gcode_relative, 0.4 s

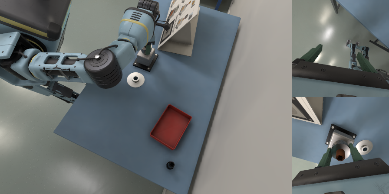R 521 -31 955, -1 0 -100, 24 -97 0, 53. L 302 384 1082, 0 0 -100, 0 -100 0, 110. Base. Camera 526 -622 1616, 0 44 -90, 100 3 2

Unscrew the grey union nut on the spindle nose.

T1 G91 G1 X0.3 Y0.0 Z0.2 A0.2 B-0.4 C47.8 S43.2
